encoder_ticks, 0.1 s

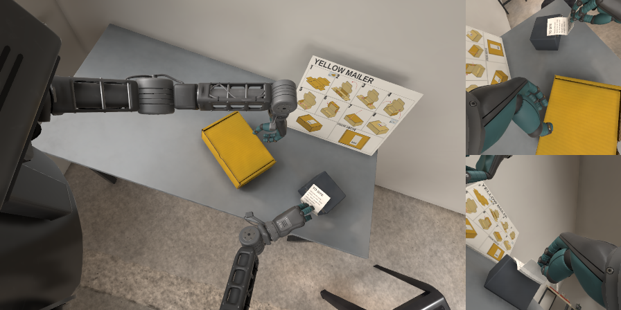R joints 45 39 -80 80 114 53 -57, 694 -206 98, 89 -3 -45, 46 12 88, 0, tips 11 48 120, 24 51 126, 7 56 127, -10 43 56. L joints 62 1 -36 46 33 -94 -5, 647 90 132, -43 25 -87, -74 44 50, 36, tips 15 -21 124, 24 -72 125, 6 -72 125, -10 -40 66. Torso joints 309. Base. Camera 310 -165 913, 25 26 -93, 91 -38 14
2560,2496,1135,2963,3341,2656,1400,0,11,48,120,24,51,126,7,56,127,-10,43,56,2753,2057,1640,2575,2426,978,1987,36,15,-21,124,24,-72,125,6,-72,125,-10,-40,66,309,0,0,2048

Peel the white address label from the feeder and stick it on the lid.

2587,2549,1141,3062,3410,2654,1329,0,21,72,107,18,29,114,4,29,108,-10,43,56,2751,2057,1640,2578,2425,977,1988,36,15,-21,124,24,-73,125,6,-72,125,-10,-40,66,310,0,0,2048
